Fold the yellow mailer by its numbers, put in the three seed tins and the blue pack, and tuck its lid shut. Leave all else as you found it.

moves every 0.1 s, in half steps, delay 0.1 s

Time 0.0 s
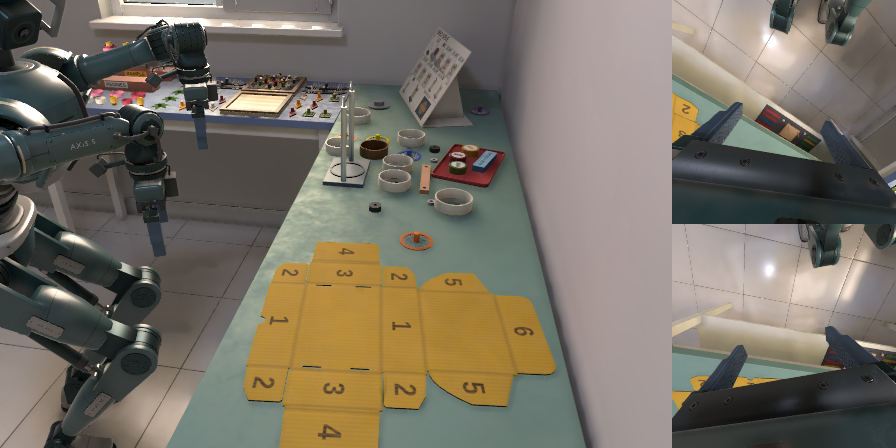C531 R418640464499600500477500597110e366580410 L424618539500600499477501597110e393581604

hold
B501498499
B502493495
B504487489
B507481484
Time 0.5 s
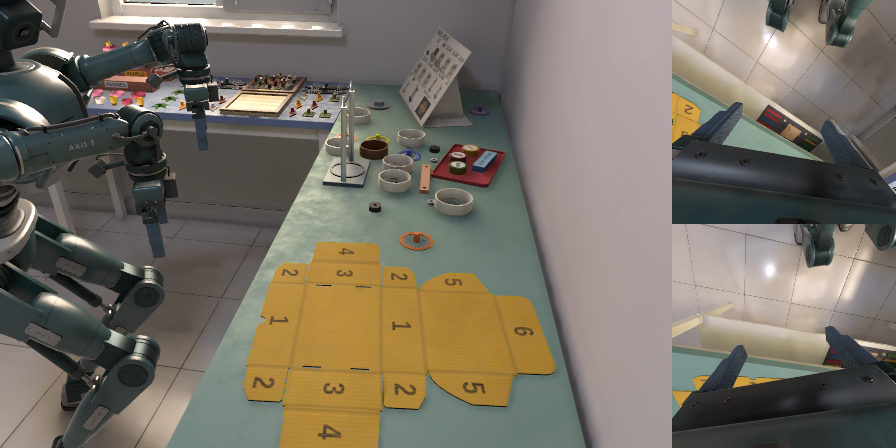C531 R418639462499600500478500597110e366580409 L425618536500600499478501598110e394581603

B509475481
B510471478
B511468475
B512466473
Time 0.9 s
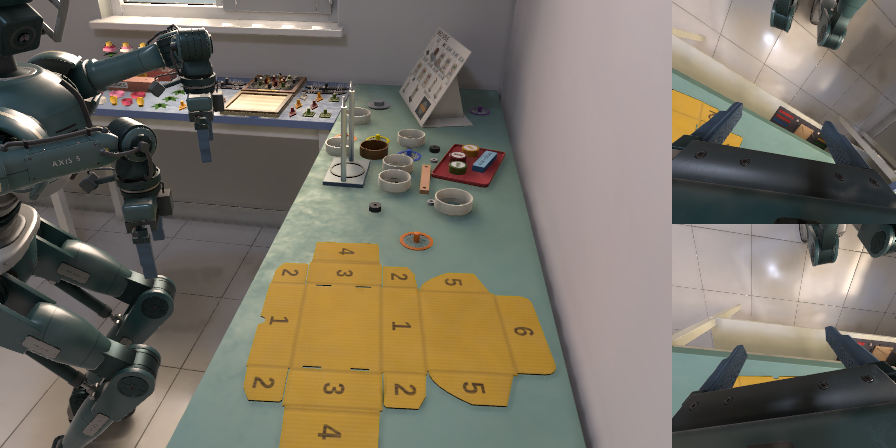C531 R420640443499600500485500599110e364580393 L432618517500600499485501599110e407581584

B512466473
B511467474
B510469475
B509472478
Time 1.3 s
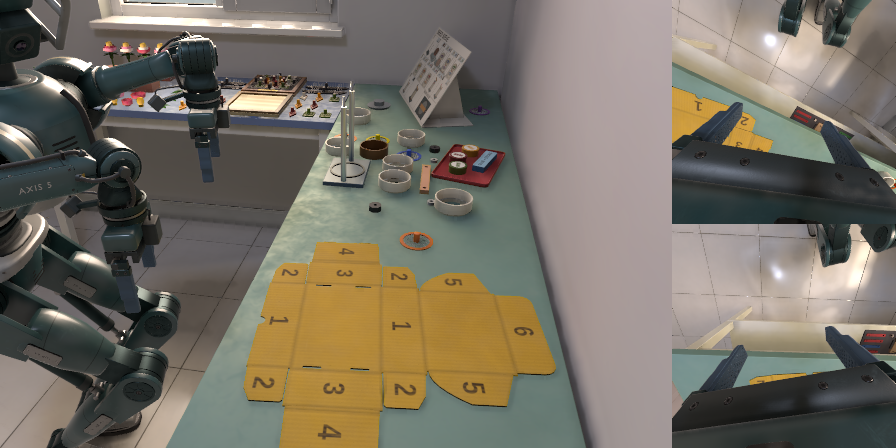C531 R421640422499600500493500600110e361580377 L439618494500600500493500600110e418581564

B508477482
B506483487
B504490491
B502496496
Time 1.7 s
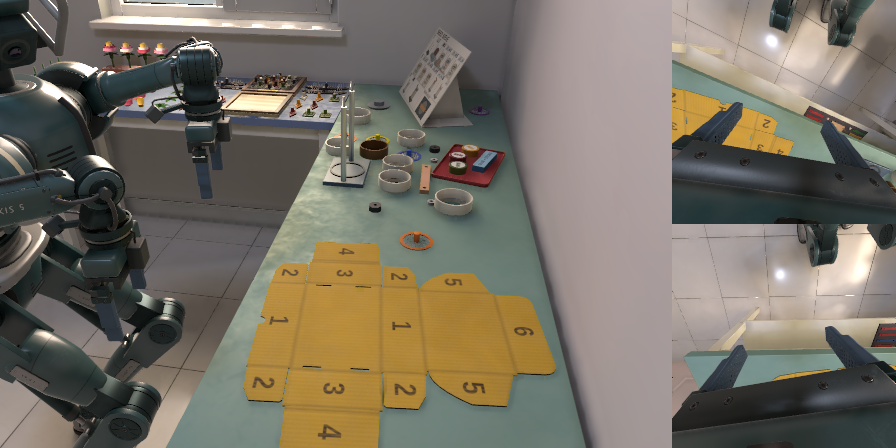C531 R420640410499600500497500600110e358580368 L441618482500600500498500600110e424581552

B502496497
B505491493
B510484486
B514478480
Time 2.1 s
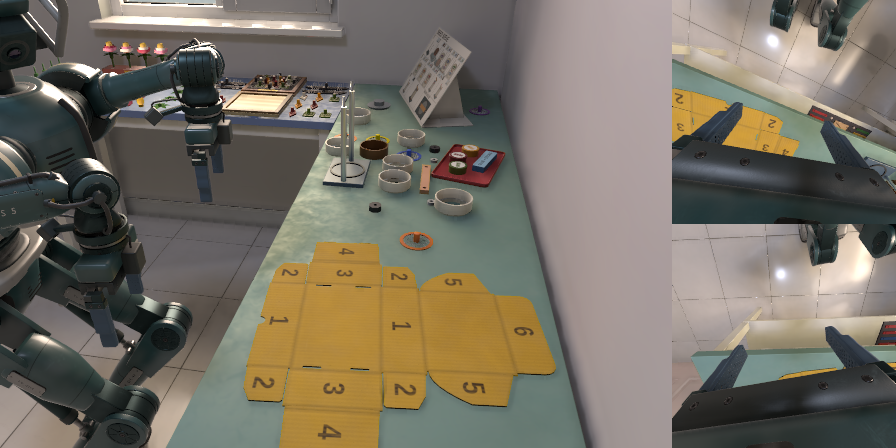C531 R420639405499600500500500600110e358580364 L443618476500600499500501600110e428581546

B516472476
B518469473
B520467471
B520466470
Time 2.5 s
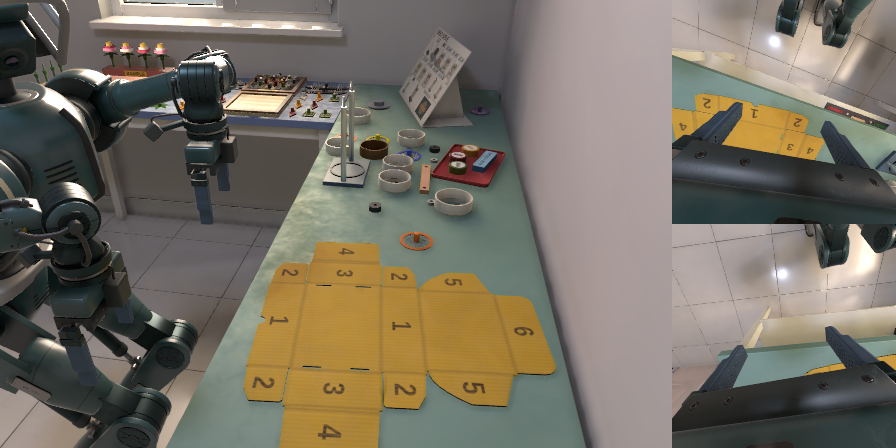C531 R420640385499600500508500600110e355580350 L449618454500600500508501600110e439581526

B519467471
B518470473
B516474477
B513479482
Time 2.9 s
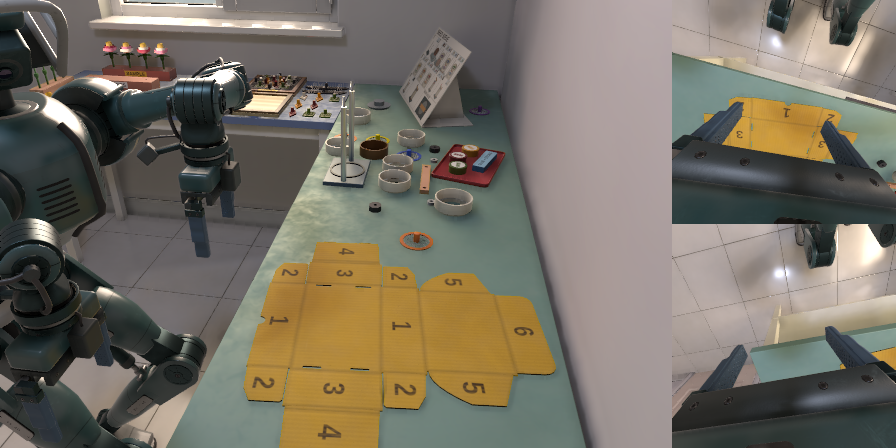C531 R419640365499600500516500599110e350580335 L453618432500600500517500599110e449581504

B509485487
B505492492
hold
hold
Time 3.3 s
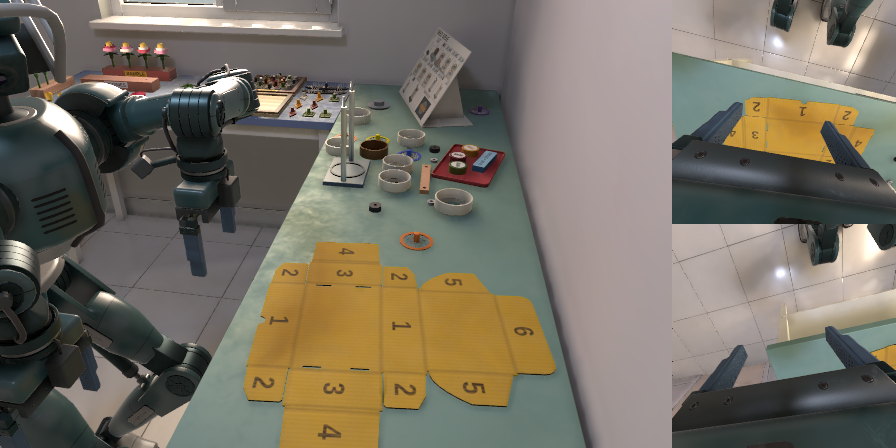C531 R418640359499600500519500598110e349580331 L454618424500600500519500598110e452581496

hold
hold
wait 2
R504500498501502498500
R510502493504504495500
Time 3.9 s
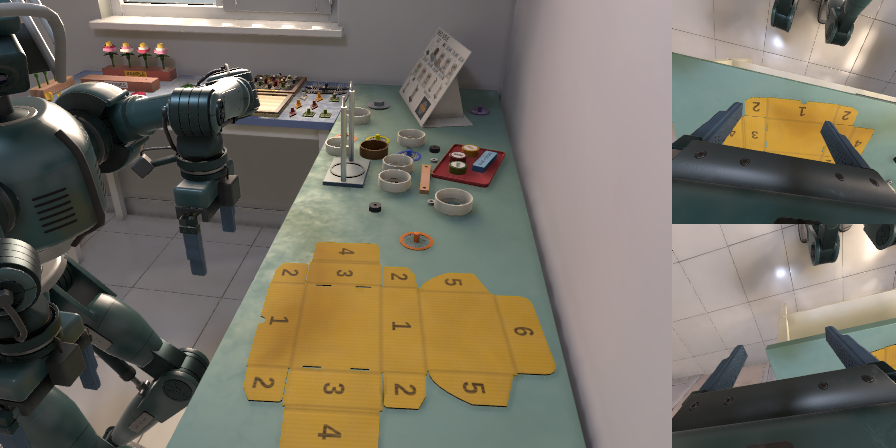C531 R418640359499600500519500598110e349580331 L454618425500600500519501598110e452581497

R517504488506508492500
R524506485510510490500
R532508482514512485500
R540510478515514484500
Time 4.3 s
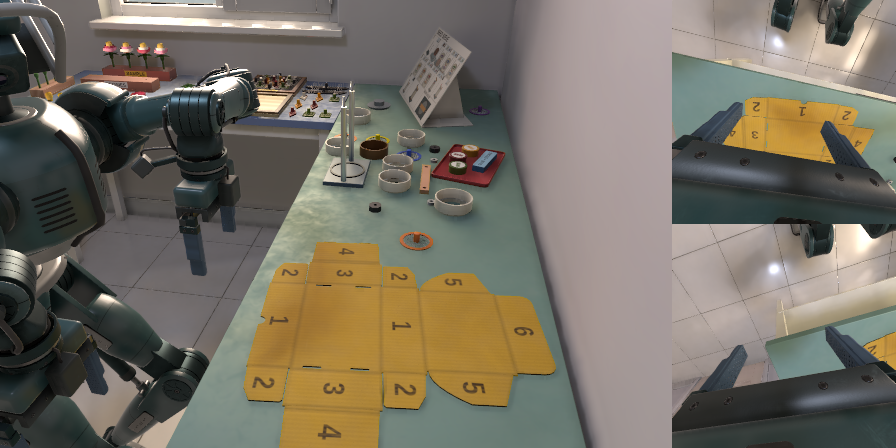C531 R422641356506600506525492597110e347587329 L454618425500600500519501598110e452581497

R547514475516516482500e502558491
R555518477519516482500e507570490
R565522482522514481500e516576492
R571528486522514481500e529576495
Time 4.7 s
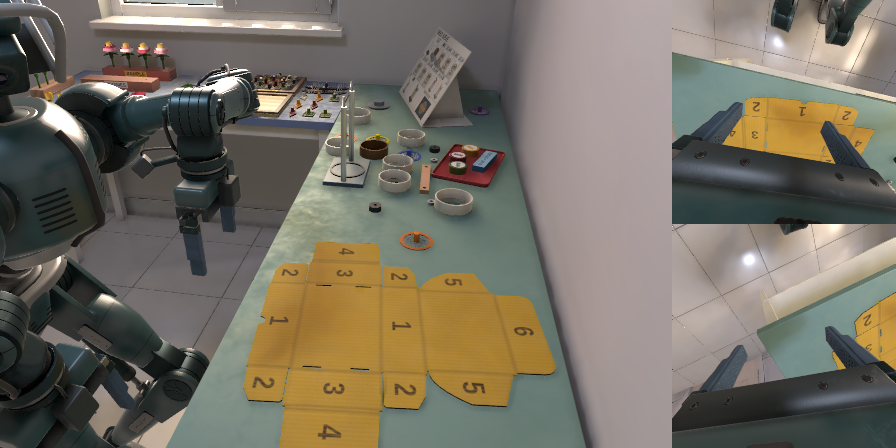C531 R433644351521596518534475591110e349602327 L454618424500600500519501598110e452580497

R582532495520512480500e543574500
R595530505519510482500e558572504
R602530518518506483500e571564509
R608528533515502484500e582556515
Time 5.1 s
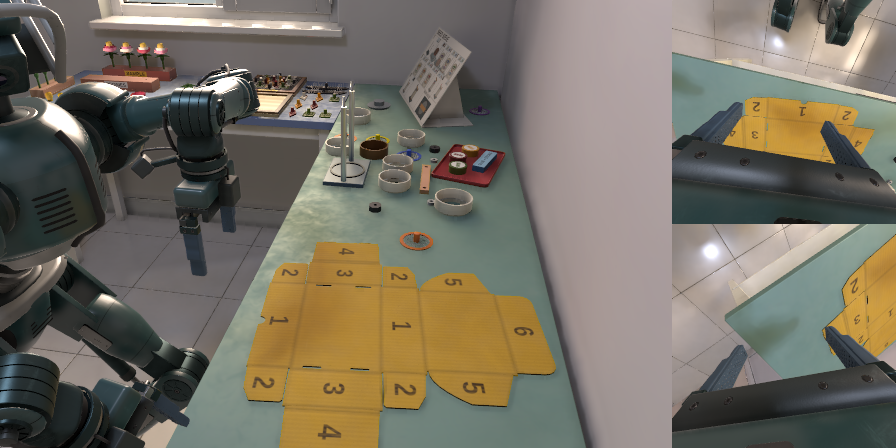C531 R452651351535588531537457582110e362618328 L454618424500600500519501598110e452580497

R614522545511500486500e593544521
R617516557507496488500e600530527
R616510569501494488500e607516535
R613504577496492492500e610500541
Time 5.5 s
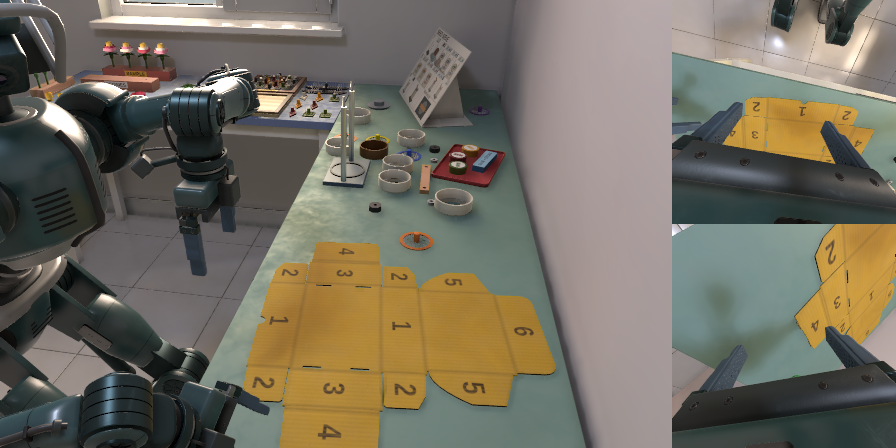C531 R477657362542582538531447579110e384625335 L454618424500600500519500598110e452581497

R606500582492492497500e612486548
R595498580486492502500e607474555
R582496573481494505500e596462559
R568492562478498506500e586452559
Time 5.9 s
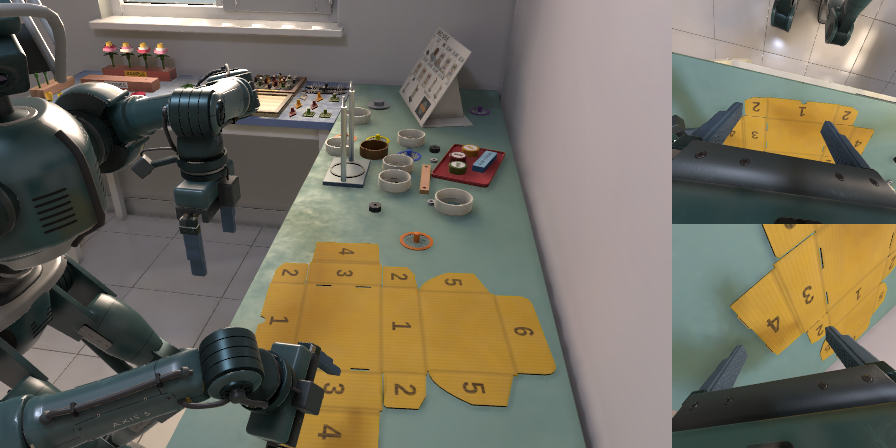C531 R497657377541584536525452584110e402622343 L454618424500600500519500598110e452581497

R558490550475500506500e575450560
R549484538474504505500e563450559
R541478529474506505500e553454559
R534474518475506503500e544454554
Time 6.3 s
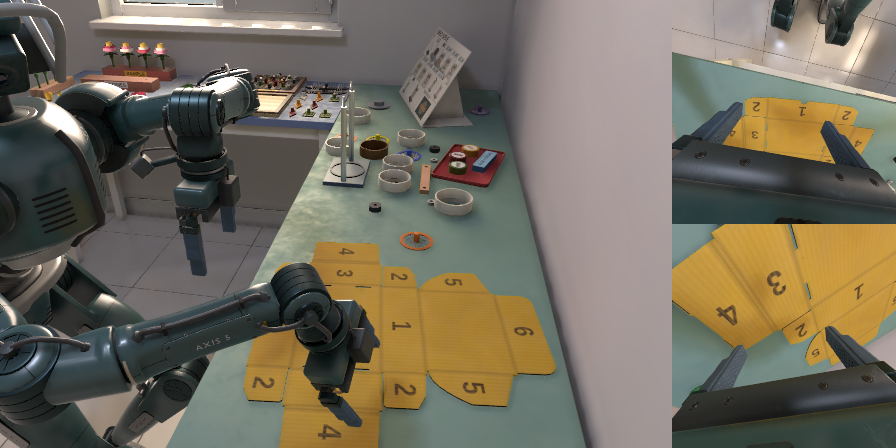C531 R512654389537591517527472592110e422609360 L454618425500600500519500598110e452581497

R529474512479506501500e533458546
R522474507480506500500e525468540
R516476505483504499500e518476532
R512480504488502499500e507480520
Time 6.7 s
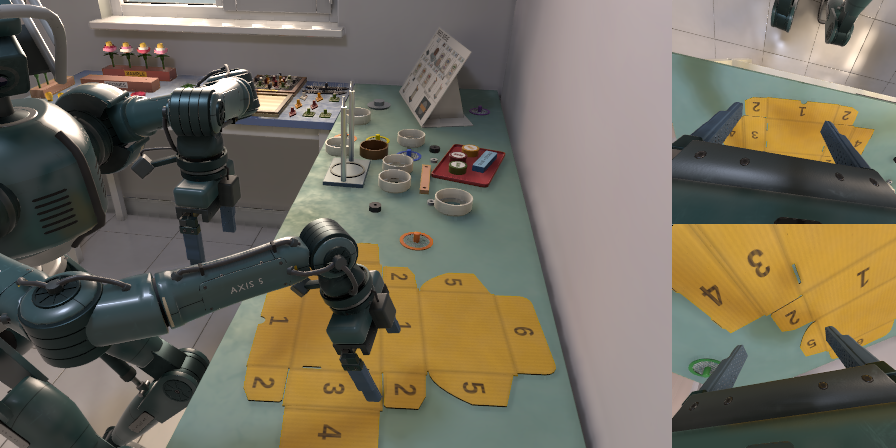C531 R518648392536593500531488594110e428601369 L454618424500600500519500598110e452580497

R507490500494502498500e505488509
hold
hold
hold
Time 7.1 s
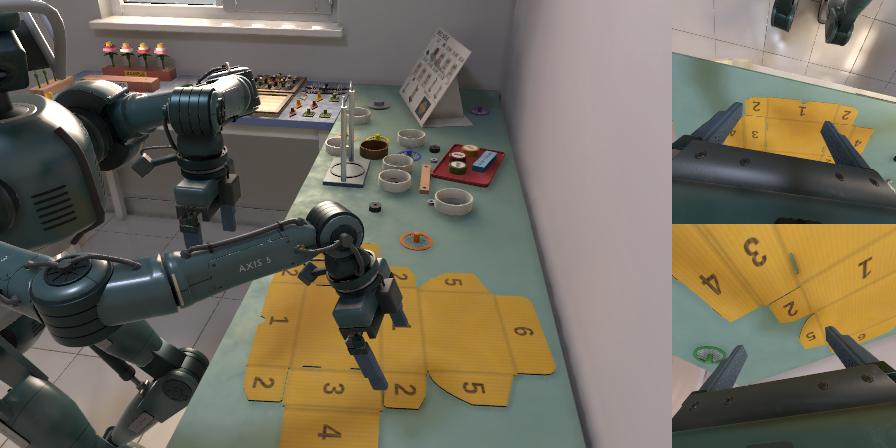C531 R519646392537593496532491594110e429599370 L454618424500600500519501598110e452580497

R500500500
L505500504500498500460
R500506500 L530512530493480502460
R502514501 L559526561487460507460
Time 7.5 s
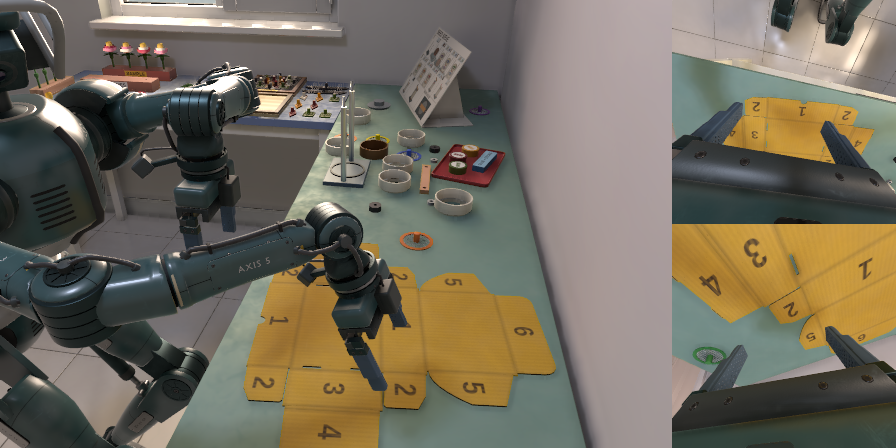C531 R519646392537593496532491594110e428600370 L455618425500600499517501599105e454581501

R503518502 L576534579484452508460
R504516501 L577534577484450508460
R504516498 L577532577484448508460
R504516501 L577532580484448508460
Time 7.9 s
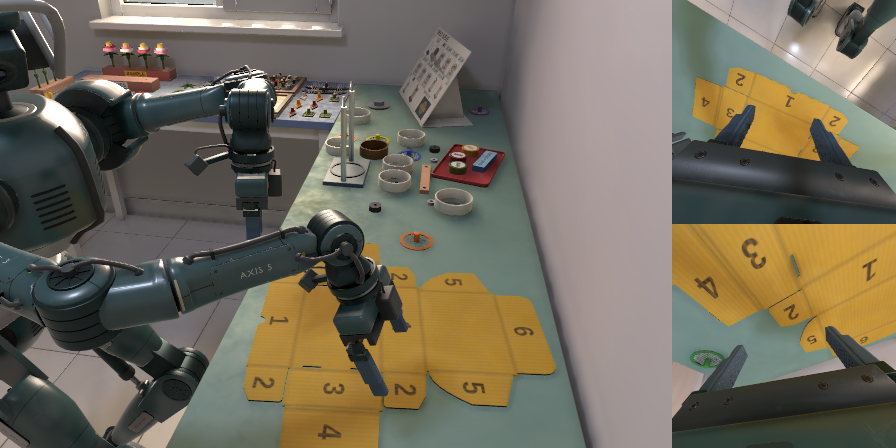C531 R520650392537593496532491594110e429602371 L471626442497599486479513597069e457589523

R504516501 L576532579484450508460
R504516501500500497500 L577532577484450508460
R506516499 L579534578484448508460
R506516499 L579534578484448508463
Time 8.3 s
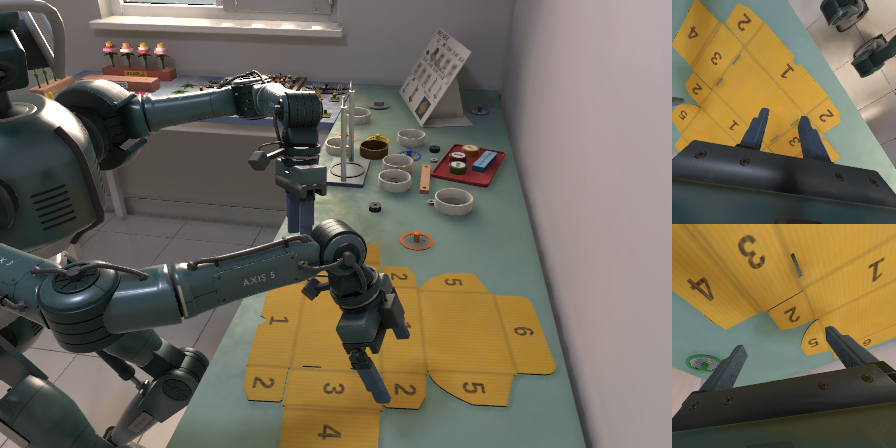C531 R521653392538593496532491594110e429603372 L488633460499596472443522579033e454597541

R506516499498500499500 L579532578484448508500
R506516499 L577534580484448508500
R506516499500500497500 L577534580485448506500
R504516501 L580534579485448506500
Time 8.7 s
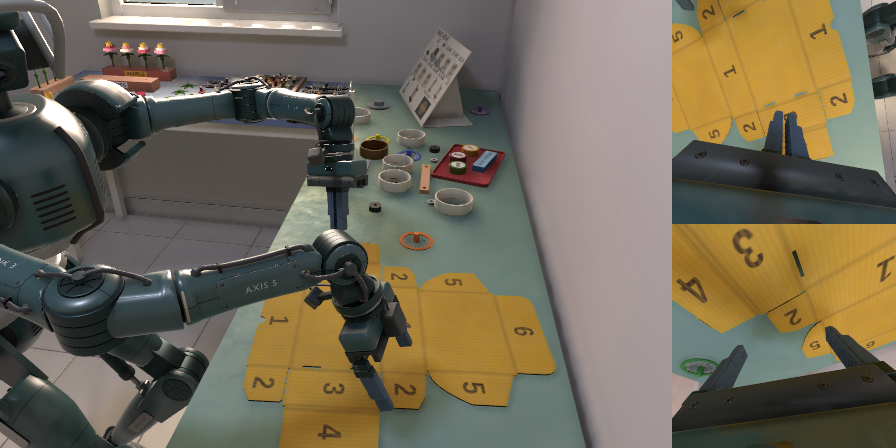C531 R522657392538592495532491594110e429605373 L505641477506592461416525547000e450603552

R506516499 L578540575485450506500
R506516499 L575552570485454506500
R506514499500502497500 L565574547489468504500
R506514499 L550590521496486502500
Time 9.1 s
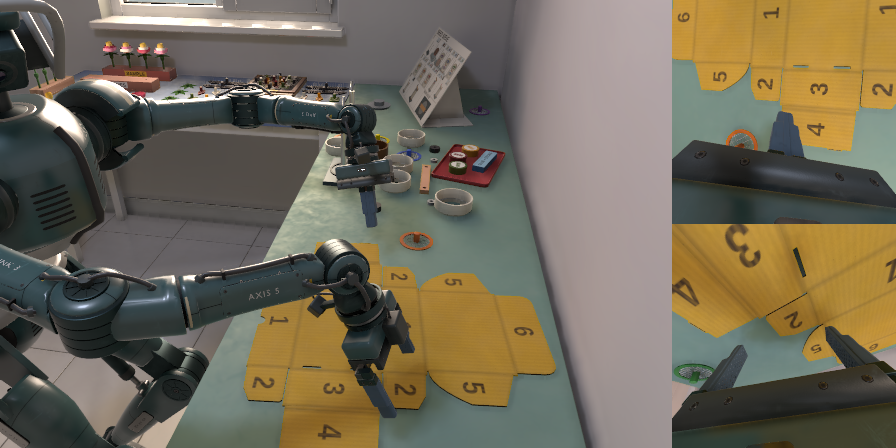C531 R523661392539592495532491594110e430607374 L522651494516588455403524511000e448609553

R503510500 L528564504500496500500
L508524499
R499500502
hold
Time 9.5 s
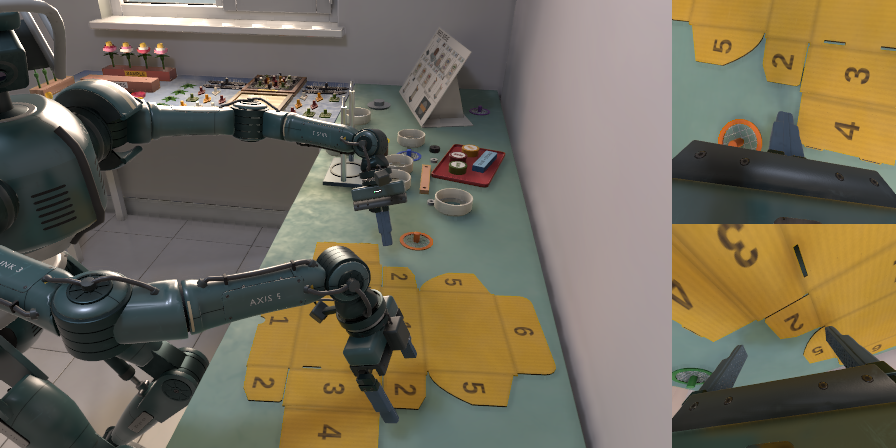C531 R524662392540591495533491594110e430608374 L527662495518588455403523507000e450613550

hold
hold
R496516492 L498508496
R495532486 L495518494
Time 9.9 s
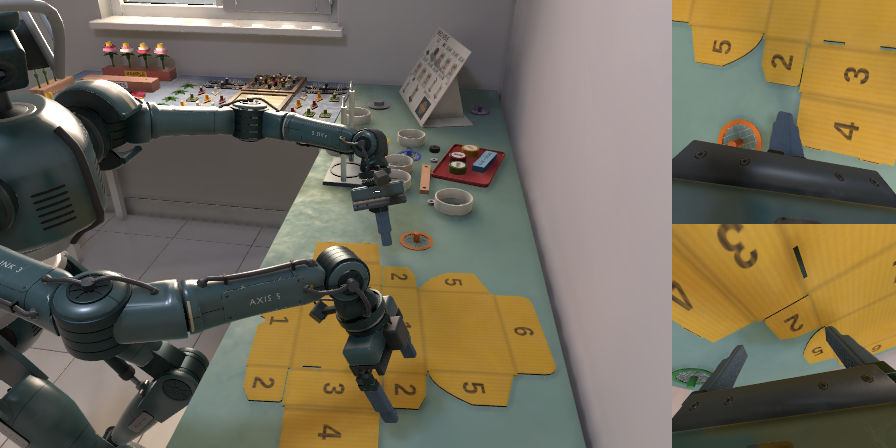C531 R524662392540591495532491594110e430608374 L527662495518588455403523507000e450613550

R497532488 L496522495
R499522494 L498520499
L500512500
R500504500
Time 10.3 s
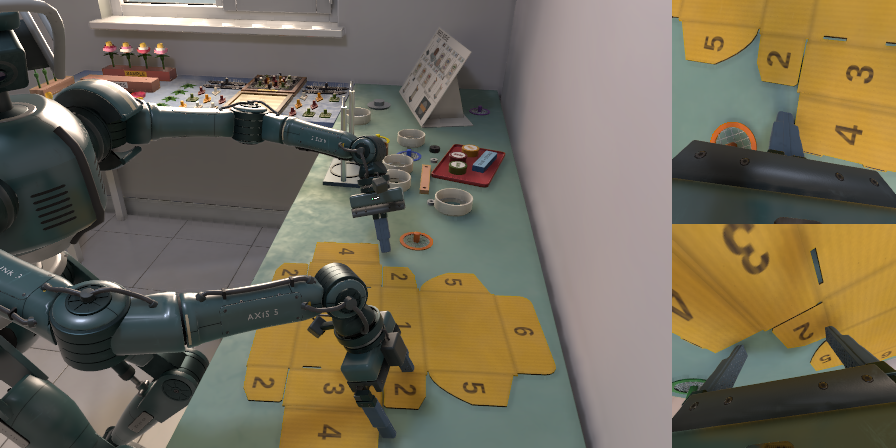C531 R523668390540591495532491594110e429611373 L526666494518588455403523507000e449615550

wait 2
L500506500
L500510500
L500514500
R500502500500500500500 L500502500
hold
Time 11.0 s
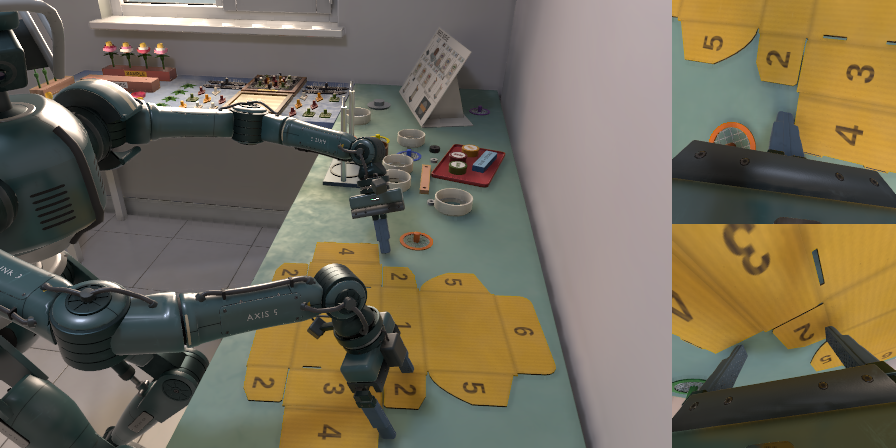C531 R523668390540591494532492594110e429611373 L526666494518587455403524507000e449615550

hold
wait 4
R500506500
R501510498
R500500500 L500500500
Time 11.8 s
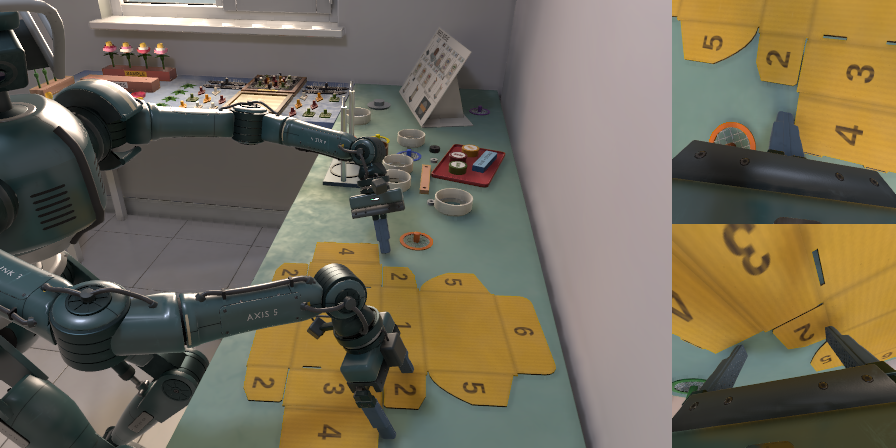C531 R523668390540591494532492594110e429611373 L526666494518588455403523508000e449615550

hold
hold
hold
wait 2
R492502501502500504500 L492502501
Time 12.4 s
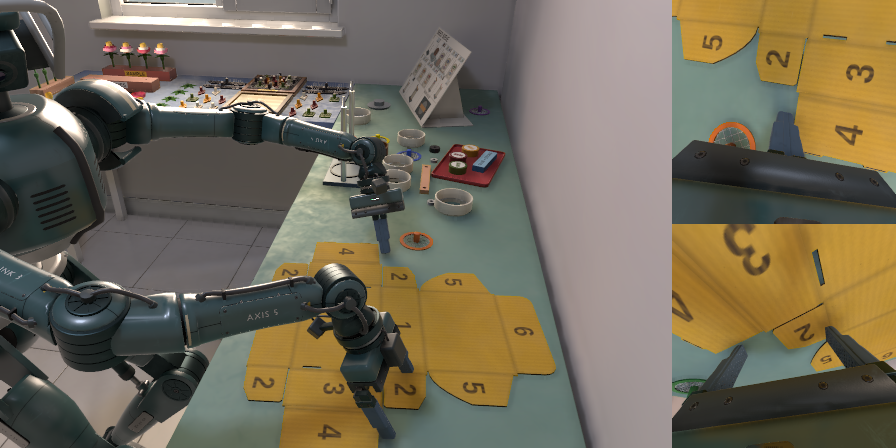C531 R523668390540591494532492594110e429611373 L526666494518588455403523508000e449615550

R476504502504498508500 L479504504
R446506504506498515500 L458504505
R418506505507498523500 L441504505
R401506504507500518500 L429504504499500502500
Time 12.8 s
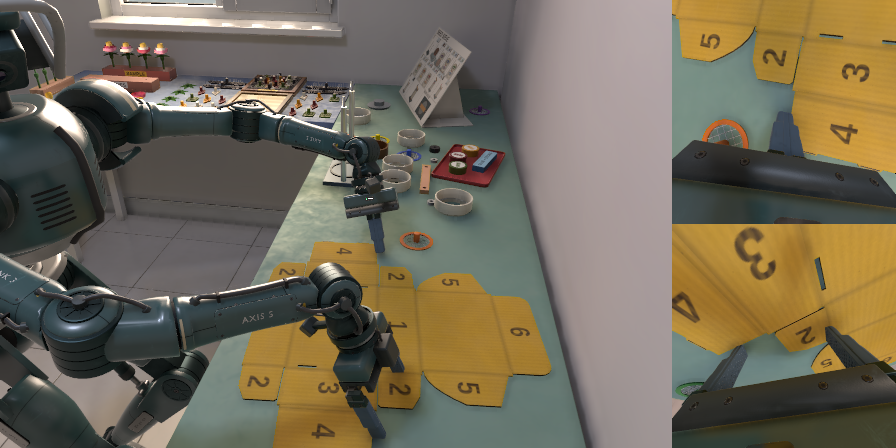C531 R515668391533594497531492595110e425611366 L520666495519587455403524507000e445615558

R395506505e445500420 L424504504
R391506507 L421506505
R390508509 L424506504
R393508508 L422506503
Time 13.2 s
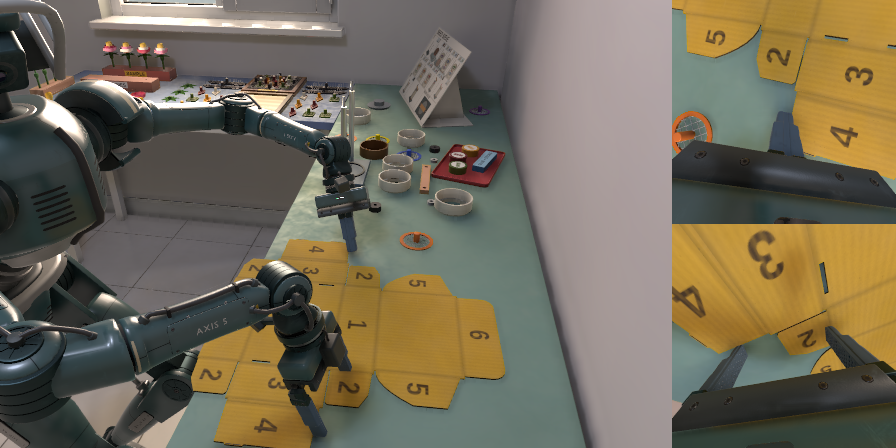C531 R495668392529596499531491595110e416611353 L506666496520587455403525507000e438614567

R397504512502500504500 L428502502
R425486528501496508500 L466488499
R459468547500488510500 L509474495498500503500
R469472570497480513500e533480526 L535470487489498504500
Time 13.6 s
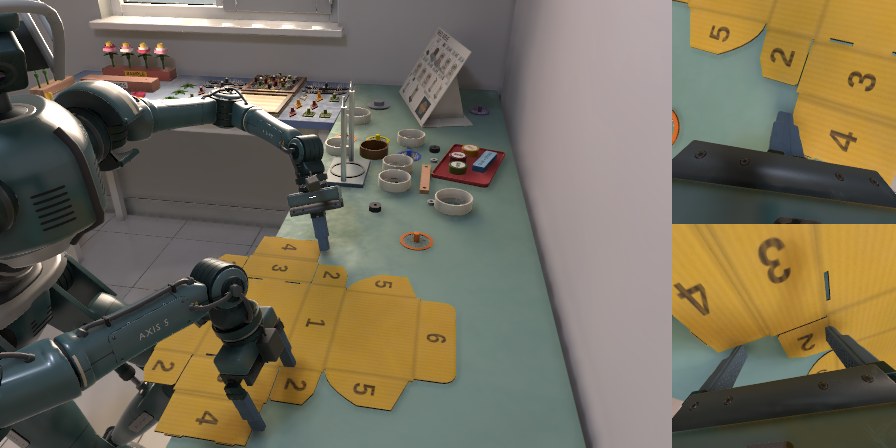C531 R475667395527596499530492595110e406611344 L494665496519587455403524507000e432613574

R463492585496476515500 L541478483481496505500
R460502591496474515500 L539490482476494505500
R459504590498472516500 L535498481474492505500
R459502590496472515500 L532500482474494505500
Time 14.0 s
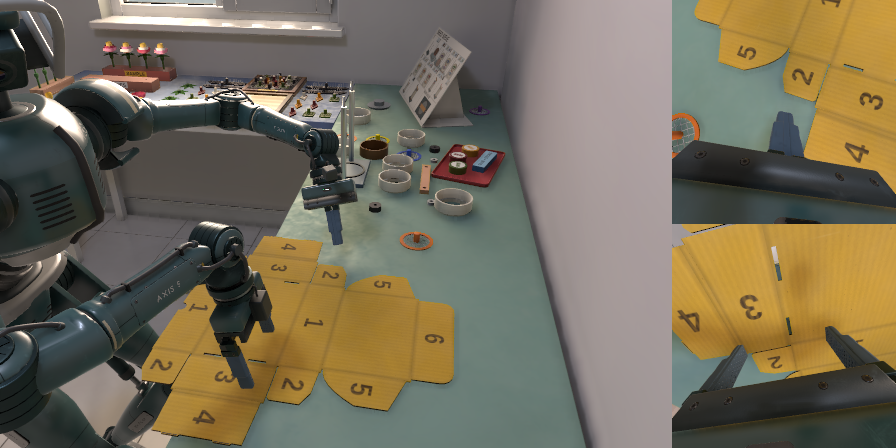C531 R467664413517599501514497599110e415609351 L502660493517582445402521502000e435614570

R459504590496474515500 L531500483474494505500
R460504588496474515500e544496561 L531502483474492505500
R462506582497476513500 L532502482474492505500
R472514559498482509500 L532500482474492505500
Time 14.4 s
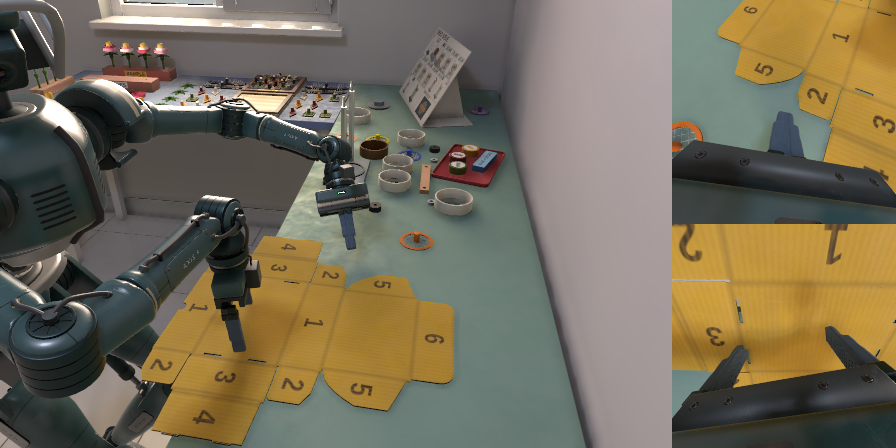C531 R457664435504600500490500600110e427610367 L509660489517568429402516491000e437621566

R483524535500490507500 L532502482474492505500e509520479
R492528517500496503500 L530502480474494505500
R499526504500498500500 L529502482474494505500
R500520500499500492500 L529502482474494505500
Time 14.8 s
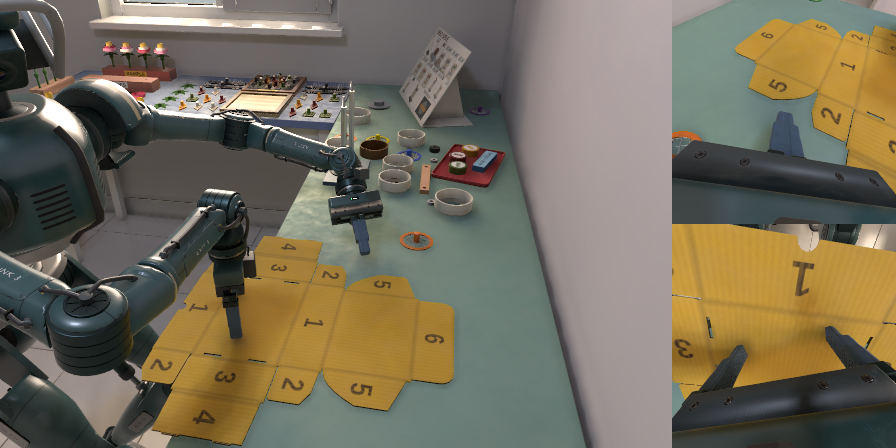C531 R454669442500600500484500599110e428612372 L516660484519553417402510484000e439626561

R501520498497500485500 L532504482474492505500
R501520498496500479500 L532504482475492506500
R501520498494500478500 L531504483476494505500
R501520498494500478500 L519502489485496503500
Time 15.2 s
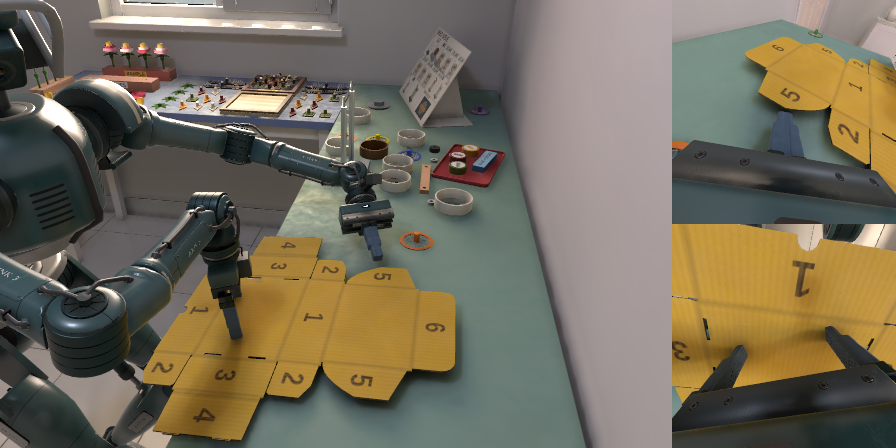C531 R454669442513599498484504599110e428611371 L523661481521536409403502478000e442632553

R502520497496500482500 L508502496
R502520497497500490500
hold
hold
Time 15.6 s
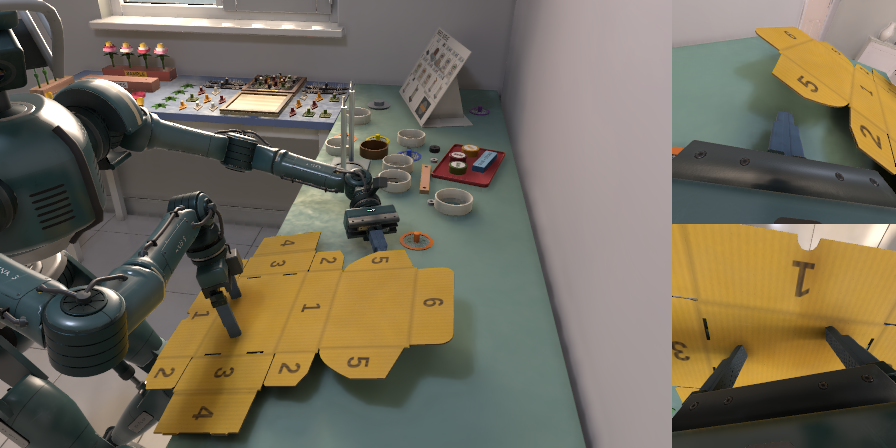C531 R453669442524597496484508598110e428611371 L524661480522532408403500477000e442633552

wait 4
L503502500
hold
L504502498
L503502500
hold
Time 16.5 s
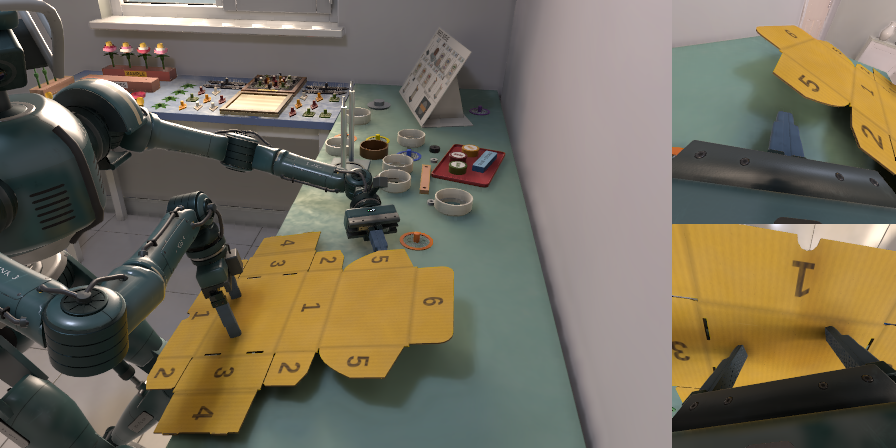C531 R453669442524597496484508598110e428611371 L525661480522532408403500476000e442633551

L500502493500502500500
L494504455500516500500
L487504415500530500500
L485502395500534500500
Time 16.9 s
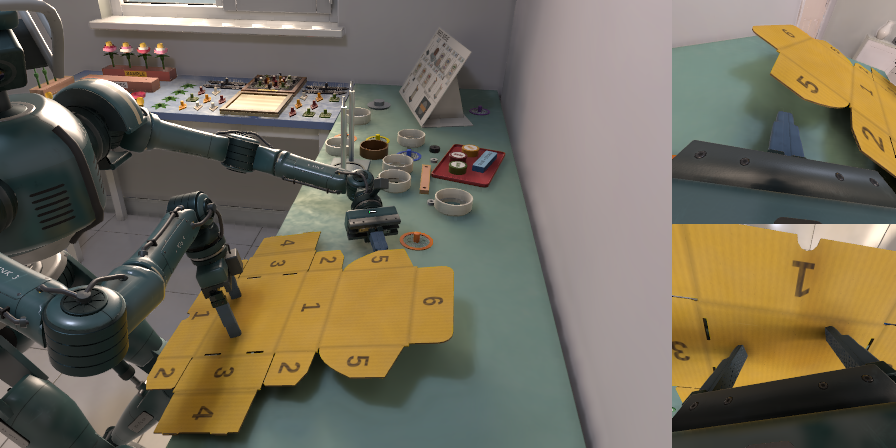C531 R453669442524597496484508598110e428611370 L524661473515532406401500485000e446633543

R504522498500500500500 L486496403497532500500
R504522498504500498500 L484470442479524501500
R507522498509498495500 L478440483460516502500
R507522498512498494500 L470426507468520503500
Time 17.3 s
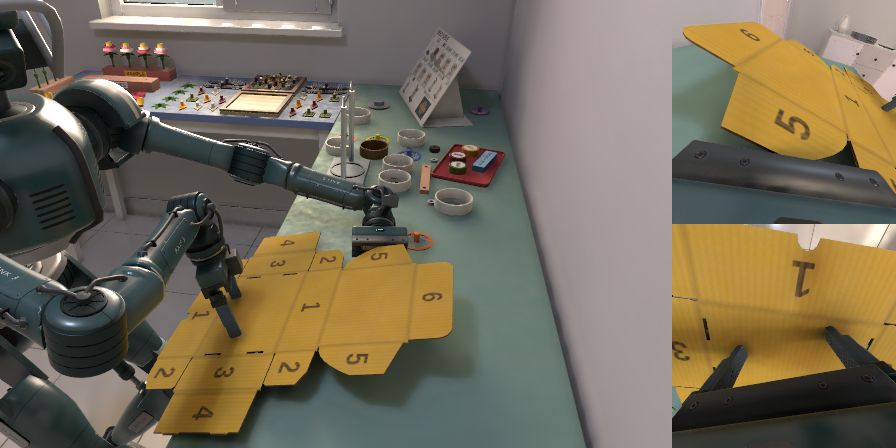C531 R453669442525597498484506598110e427611369 L520656457494521402400500506000e451631527

R508522499515498491500 L460422510486530502500
R508524499513498483500 L449430511503530500500
R508528499514498475500 L439446514513522503500
R508530499515498474500 L436466514517506523500
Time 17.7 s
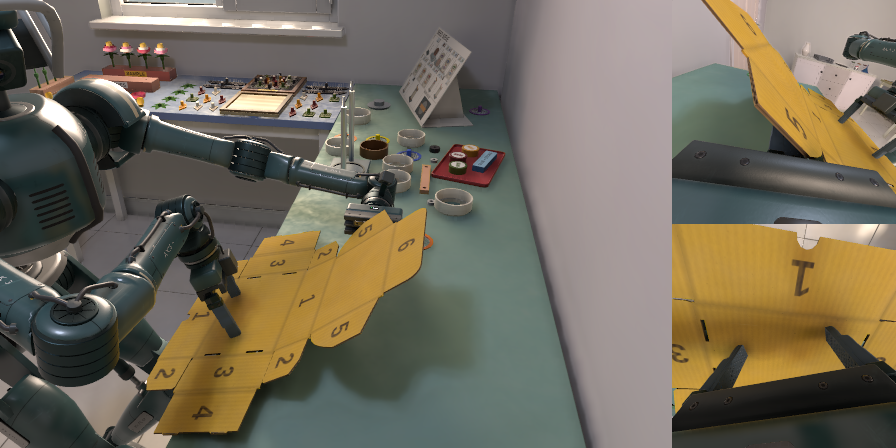C531 R453668442536593501484505599110e426613367 L509640459475514404403500525000e451628534

R507528498515496477500 L437480512517490543500
R507528498516496479500 L435496513516486558500e458506591
R507530498514496478500 L431512515513492568500e464504570
R508530499513498480500 L429528514515500572500
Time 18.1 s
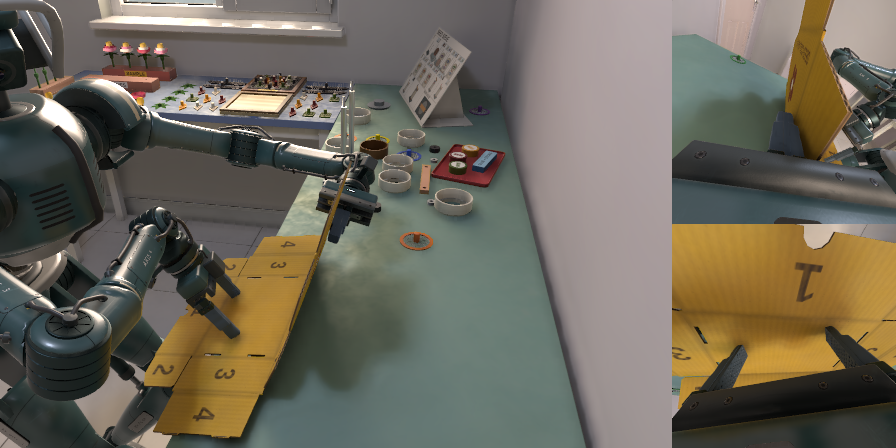C531 R453668442553585505484504599110e424615364 L496636462475518405406471519000e445629550

R508532499511498483500e484522485 L433542512524508571500
R508532499506498489500e489518489 L443548509530516556500
L455550503531524532500
L478534499518518509500
